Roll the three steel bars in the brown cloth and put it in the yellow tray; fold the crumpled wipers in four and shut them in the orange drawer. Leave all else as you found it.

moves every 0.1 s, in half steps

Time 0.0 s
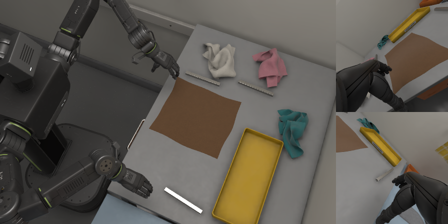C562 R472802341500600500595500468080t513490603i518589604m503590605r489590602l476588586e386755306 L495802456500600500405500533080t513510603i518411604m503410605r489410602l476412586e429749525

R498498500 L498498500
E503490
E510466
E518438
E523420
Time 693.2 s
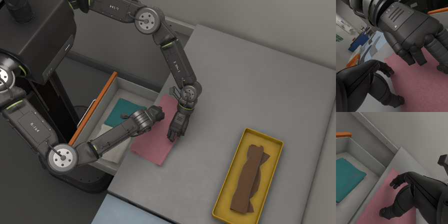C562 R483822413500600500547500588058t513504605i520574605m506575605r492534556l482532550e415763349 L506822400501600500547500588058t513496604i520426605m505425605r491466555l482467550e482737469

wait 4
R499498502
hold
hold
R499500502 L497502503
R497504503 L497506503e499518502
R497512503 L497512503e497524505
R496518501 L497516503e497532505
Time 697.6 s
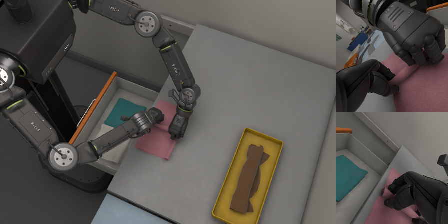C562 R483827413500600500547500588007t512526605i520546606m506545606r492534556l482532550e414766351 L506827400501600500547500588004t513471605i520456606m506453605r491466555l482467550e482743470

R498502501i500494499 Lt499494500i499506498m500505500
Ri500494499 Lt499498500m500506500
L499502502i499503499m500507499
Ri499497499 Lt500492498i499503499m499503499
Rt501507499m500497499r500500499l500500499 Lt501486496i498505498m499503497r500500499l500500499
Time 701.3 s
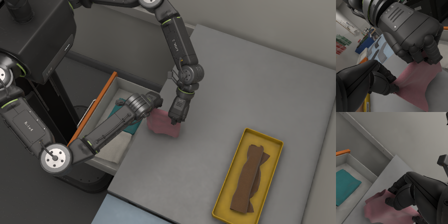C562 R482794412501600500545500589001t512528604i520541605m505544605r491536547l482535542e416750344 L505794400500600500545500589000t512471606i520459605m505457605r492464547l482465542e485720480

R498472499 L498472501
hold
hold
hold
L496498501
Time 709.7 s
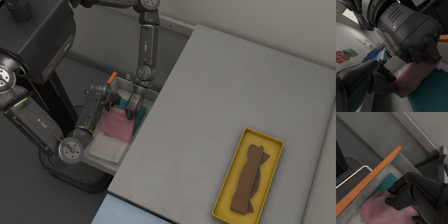C562 R435837436486594469539534586001t512528604i520541605m505543605r491536547l482535542e414774358 L458837425486594469539534586000t512471606i520459605m505457605r492464547l482465542e475764519

R508516523505500496500 L508516523505500496500
R513522532507500496500 L513522532509500495500
R514528535511500495500 L514528535511500495500
R514530535513500494500 L514530535513500494500
R513532532513500494500 L514532534513500494500
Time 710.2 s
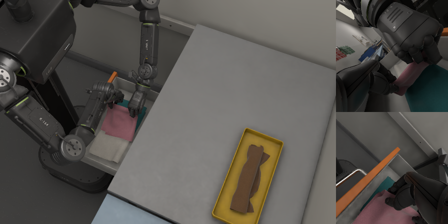C562 R438842442488596475539528588001t512528604i520541605m505543605r491536547l482535542e414777362 L461842431489596475540528588000t512471606i520459605m505457605r492464547l482465542e475763521

R511532530512500492500 L513532532513500494500
R511532530512500492500 L511532530513500494500
R510532528514500492500 L510532528513500494500
R510534528513500494500 L510532528513500494500
R510534526513500494500 L511532526511500495500
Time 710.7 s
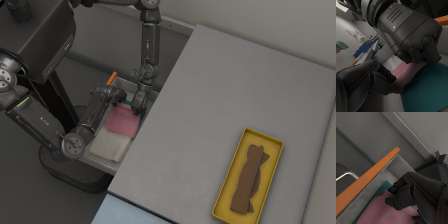C562 R440848447492598482540520589001t512528604i520541605m505543605r491536547l482535542e413781366 L463848436492598482540520589000t512471606i520459605m505457605r492464547l482465542e476762520

R509532524511500495500 L508532523511500495500
R508528521509500495500 L508530521509500495500
R504524515507500496500 L505524517507500496500
R503518510505500496500 L504518513505500496500
R500510506
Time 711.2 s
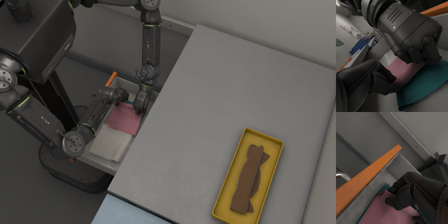C562 R442854451495599488541513590001t512528604i520541605m505544605r491536547l482535542e411784369 L466854441495599488541513590000t512471606i520459605m505457605r492464547l482465542e476763520

R499504504 L499504502504500499500
L498500501
hold
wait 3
R498500499
L499498496
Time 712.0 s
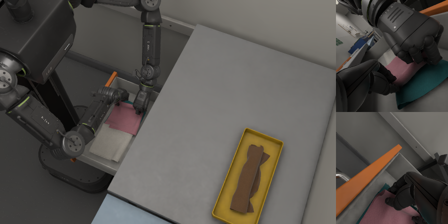C562 R442854452495599488541513590001t512528604i520541605m505544605r491536547l482535542e411785369 L466854441495599489541512591000t512471606i520459605m505457605r492464547l482465542e476762519

R497500497
hold
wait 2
Lt502482494
Rt501507498i500501500m500500499r500500501l500500501 Lt501489496i499501499m500500498r500501501l500500501
Rt501497500i501512501m500510500r500499503l501498505 Lt501501498i501489501m500490500r500502505l500501502
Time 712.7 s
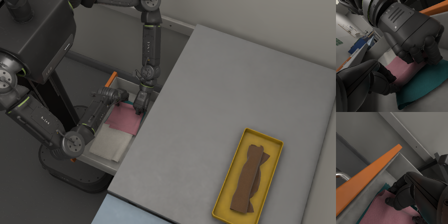C562 R442854452495599488541513590001t512528604i520541605m505544605r491536547l482535542e411785369 L466854441495599489541512591000t512471606i520459605m505457605r492464547l482465542e476762519

Rt501491500i500514500m500516500r500498507 Lt501510499i500482501m500483500l501502505
Rt501489500i501519499m500516500r500499505l501498506 Lt501512499i500481500m500484500l501502506
Ri500513499m500510500 Lt500511500i499487499m500490500
Rt500496500m500504500r500500502 Lr500500502
Ri499502500l500500501 Li500499499
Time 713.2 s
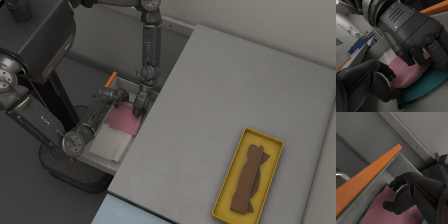C562 R442854452495599488541513590029t513519604i521560605m505561605r491534553l482533549e411785369 L466854441495599489541512591029t513481604i520440606m505439605r492466552l482468549e476762519

Rr500500502 Ll500500501
Lr500500502
Rr500500501
hold
Lt500499500
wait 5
R501498504502500499500 L499498504
R502496508 L500496508
R504492513 L504492513502500499500
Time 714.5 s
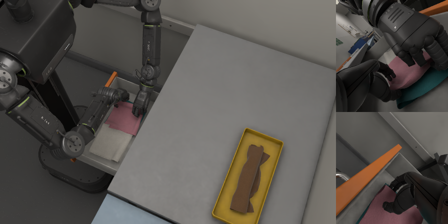C562 R442854452495599489541512591030t513518604i520561605m505561605r491534555l482533550e411785369 L466854441495599489541512591030t513482604i520439605m505439605r492466555l482468550e476762519

R505488519504500499500 L505488519
R508482523505500496500 L508482523505500496500
R509476524507500496500 L509476524507500496500
R508468523507500496500 L509468524509500495500
R508460521509500495500e513490501 L508460523509500495500
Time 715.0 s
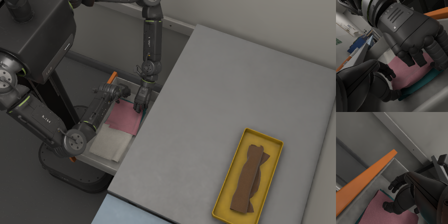C562 R444851456497600492541509591030t513518604i520561605m505561605r491534555l482533550e412785371 L468851446497600492541508591030t513482604i520439605m505439605r492466555l482468550e478757521

R507450517509500495500 L507450517510500497500
R505442511509500495500 L505442511510500497500
R502434506507500496500 L503434503508500498500e519432495
R500428500507500496500 L501428498507500496500e515434496
R494426493506500498500 L500426492e509442504
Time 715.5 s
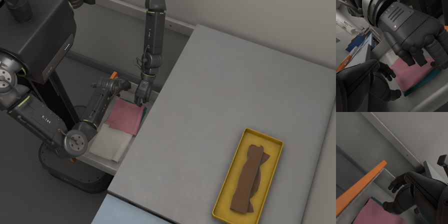C562 R446840459499600498541502591030t513518604i520561605m505561605r491534555l482533550e414782369 L469840448499600497541503591030t513482604i520439605m505439605r492466555l482468550e482744521

R492426488506500498500 L498426486506500498500e505452505
R487428485 L498426478e502462508
R484430480 L499428473e499476511
R479432479 L499430467e498484509
R479432477 L499432467e498490507
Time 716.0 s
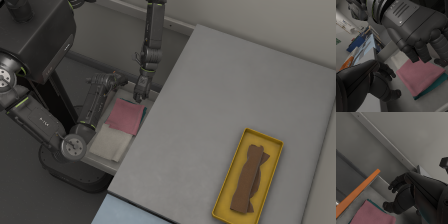C562 R444826456500600500541500591030t513518604i520561605m505561605r491534555l482533550e415777363 L470826444500600500541500591030t513482604i520439605m505439605r492466555l482468550e482736522

R482442480 L498442471e499490504
R483456484 L498454478
R489472489 L498472486
L498484492
L497494497
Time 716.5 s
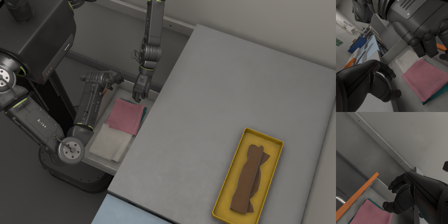C562 R441818453500600500541500591030t513518604i520561605m505561605r491534555l482533550e415774359 L470818440500600500541500591030t513482604i520439605m505439605r492466555l482468550e482734523

hold
hold
R495498495501506498500t500501500i500499500m500499500 L499498504498498499500
R491498490505512495500t500504500m500498500 L501496510494494500500
R482498482508524492500t500501500 L505492517490488501500
R476498475511532489500t500503500i500499500 L506488523487484504500
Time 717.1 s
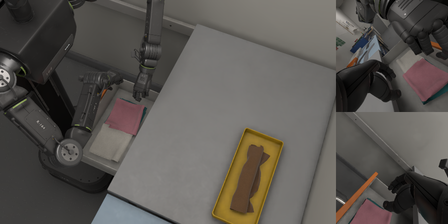C562 R441817452502600501544498590028t513520604i520560605m505560605r491534555l482533550e412775358 L470817441500600498539502592030t513482604i520439605m505439605r492466555l482468550e481734525

R473498472515536486500t500499500 L510486528483480505500
R471498471517538485500 L511486530481478505500
R470498469516540483500 L511486530480478503500
R470498469517540485500 L511486530482478503500
R470498469515542486500 L511486530482478503500
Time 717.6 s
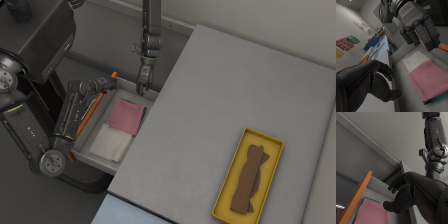C562 R436817447513599510566484573027t513519604i520559605m505559605r491534555l482533550e395784353 L473814447498599485525515596030t513482604i520439605m505439605r492466555l482468550e475736537

R470496469515540485500 L511486530483478505500
R471498471514540484500e403526494 L511486530481478505500
R469500471514540484500e402522498 L511486530481478505500
R468502474514542484500 L513486532480478503500
R466504474514542484500 L513486532482476503500
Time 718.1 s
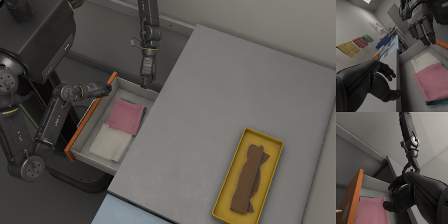C562 R432816442525596514580471553027t513519604i520559605m505559605r491534555l482533550e376789352 L475812452498596474511527596030t513482604i520439605m505439605r492466555l482468550e466739548

R460506476510542485500 L514486535486474502500
R452508476506542486500 L515484539489470499500
R445512480503544489500 L518482541491466498500
R441514481501546489500 L518482543493464498500
R439516484501546489500 L518482541493464498500
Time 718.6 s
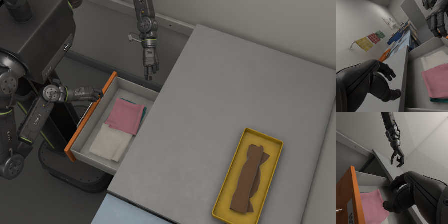C562 R424818437537592511588461527027t513519604i520559605m505559605r491534555l482533550e356792357 L479809459503594465493535593030t513482604i520439605m505439605r492466555l482468550e457738557

R437518484501546489500 L518482541493466498500
R440520486501544489500e410502550 L518484541494466500500
R440520488500544492500e408500557 L518484541494466500500
R445526490500542494500e412496562 L519484538494466500500
R450532493501538498500e420494562 L517486537494468500500
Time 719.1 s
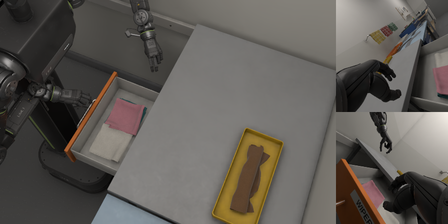C562 R412822433545589498589455497027t513519604i520559605m505559605r491534555l482533550e338793366 L483805467513592463470540587030t513482604i520439605m505439605r492466555l482468550e449734562

R460540497501530504500e433492556 L516488533496470499500
R468548497501524510500e444492551 L513488530498474499500
R475556499502518514500e454494550 L514488527498476499500
R477560500502516514500e458494549 L513488525499478498500
R480562503504516515500e464496550 L513488525499478498500
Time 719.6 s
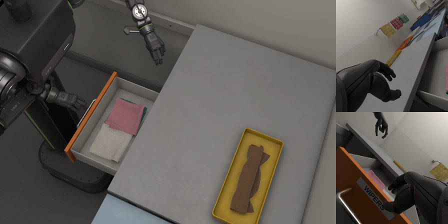C562 R405831433539592492590460481027t513519604i520559605m505559605r491534555l482533550e327791376 L487803474521591463455542579030t513482604i520439605m505439605r492466555l482468550e442735566

R480562503504516515500e474498547 L511488526499478498500e478492510
R480562503504516515500e476498548 L511488526497478497500
R480562502502514516500e478498548 L513490525497478497500
R482552501502512514500e482498540 L512490520498480499500
R486542502503510512500 L508492514498484499500
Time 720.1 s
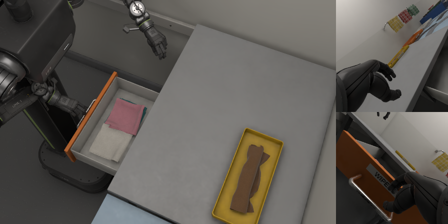C562 R402842434530595491591469472027t513519604i520559605m505559605r491534555l482533550e322791385 L489801479527590465446544572030t513482604i520439605m505439605r492466555l482468550e437734568

R492526500
hold
hold
L500500500
hold
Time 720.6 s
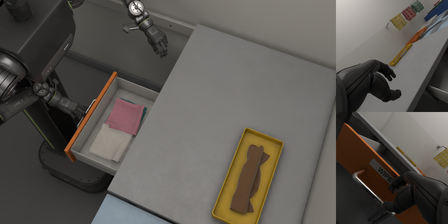C562 R400847434526596491591472468027t513519604i520559605m505559605r491534555l482533550e322791387 L490800480529589466442545568030t513482604i520439605m505439605r492466555l482468550e436734568

hold
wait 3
R501500498 L501500496
hold
hold
hold
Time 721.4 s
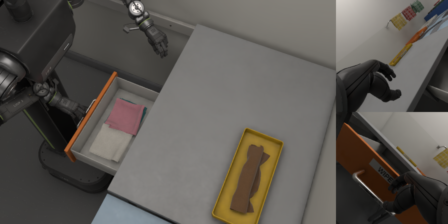C562 R401847434526596491591473468027t513519604i520559605m505559605r491534555l482533550e322791387 L491800480529589466442545568030t513482604i520439605m505439605r492466555l482468550e436734568

hold
R499506498
R501512498
R501522498
R503530497
R503536497
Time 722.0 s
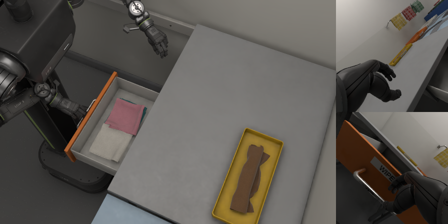C562 R401849434526596491591472468027t513519604i520559605m505559605r491534555l482533550e323792388 L491800480529589466442545568030t513482604i520439605m505439605r492466555l482468550e436734568

R505538496
R505538496
R505536495
R503532497
R501524498500500500500
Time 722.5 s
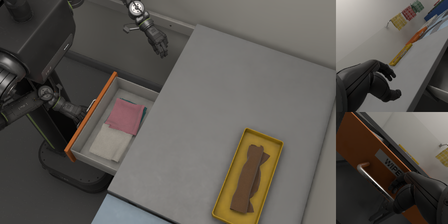C562 R402857433526596491591472468027t513519604i520559605m505559605r491534555l482533550e325794389 L491800480529590466442545568030t513482604i520439605m505439605r492466555l482468550e436734568

R501516498
Rm500501500
hold
hold
hold
Rt500504500i500496500m500496500
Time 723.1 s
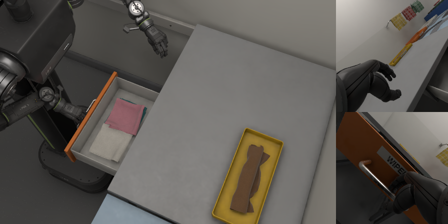C562 R402859433526596491591472469027t513519604i520559605m505559605r491534555l482533550e326794389 L491800480529589466442545568030t513482604i520439605m505439605r492466555l482468550e436734568

hold
Rt500504500i500496500m500496500
Rt500504500i500496500m500496500
Ri500496500m500496500
Rt500503500i500496500m500496500
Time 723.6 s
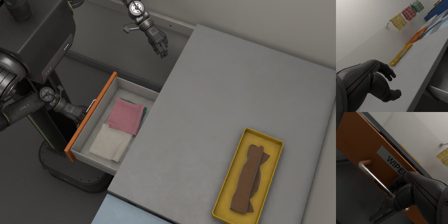C562 R402859433526596491591472468015t513525604i520553605m505552605r491534555l482533550e326794389 L491800480529589466442545568030t513482604i520439605m505439605r492466555l482468550e436734568

Rt500503500i500496500m500496500
Rt500504500i500496500m500496500
Ri500496500m500496500
Rt499504500i500495500m500495500
Rt499504500i500495500m500495500
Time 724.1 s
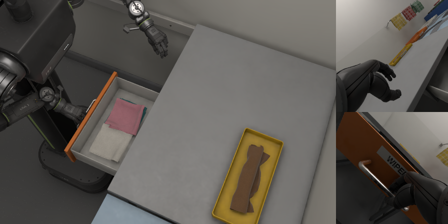C562 R402859433526596491591472468004t513530604i520547605m505546605r491534555l482533550e326794389 L491800480529589466442545568030t513482604i520439605m505439605r492466555l482468550e436734568

Rt500504500i500495500m500495500
Rt500504500i500499500
Rt501507497i499495498m500497498
Rt503523489i497487494m499491494r500500498l500500498
Rt505535478i495480489m498485489l501500498
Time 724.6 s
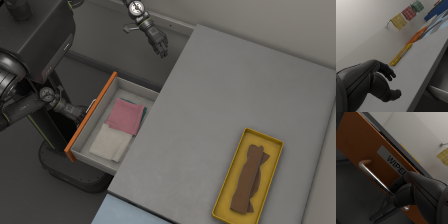C562 R402859433526596491591472468000t513534603i521544605m505541604r491534554l482533549e326794389 L491800480529589466442545568030t513482604i520439605m505439605r492466555l482468550e436734568

Rt506536476i494479489m498484489r500500498
Rr500500498l501501498
Rm498487492r500500498
Rr500500498l500500498
Rt505534477m499488492r500500498l500500498
hold
Ri494480489r500500498l500500498
hold
Rr500501498l500501498
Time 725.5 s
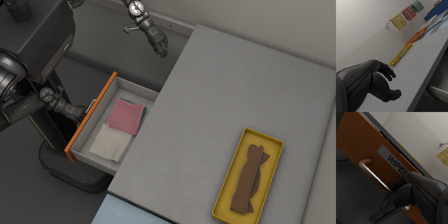C562 R402860433526596491591472468000t513536603i520543605m505539603r492534549l482534544e326794389 L491800480529589466442545568030t513482604i520439605m505439605r492466555l482468550e436734568

R503494497
R513494494499500498500
R526494489
R542496480499500496500t504534477m499489492r500501499l500501499
R553496475498500494500
R561496472498500492500
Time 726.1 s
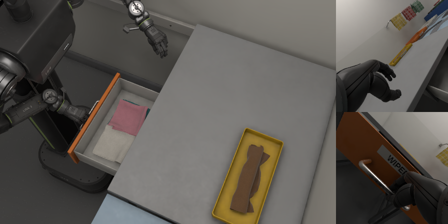C562 R407860431528596490590470468000t513535603i520542604m505538602r492536547l482535543e329796389 L491800480529589466442545568030t513482604i520439605m505439605r492466555l482468550e436734568

R563496472496500493500
R562496470496500493500m499490493
R562496470496498493500e536516488
R562496470498498492500e537514485
R562496470498500492500e538514487
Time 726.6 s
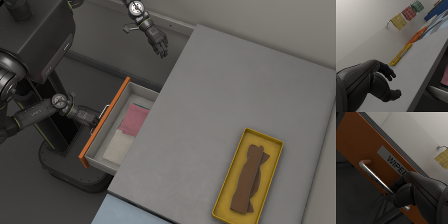C562 R419860425533594488588465469000t513536603i520542604m505538602r492536547l481535542e335799387 L491800480529589466442545568030t513482604i520439605m505439605r492466555l482468550e436734568

R562496470498500494500
R563496472498500492500m499491495
R563496472m499488491
R562494470498500492500
R562494470496498493500
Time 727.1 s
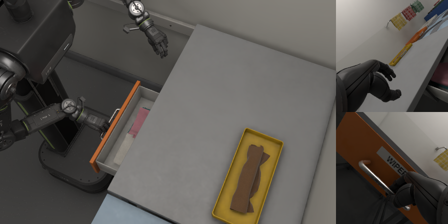C562 R431860420537592487587461469000t513536603i520542604m505537602r492536547l481535542e342801386 L491800480529590466442545568030t513482604i520439605m505439605r492466555l482468550e436734568

R562494470495498491500
R562494470495500491500
R563494472497500490500
R561494473498500492500
R557494474498500492500
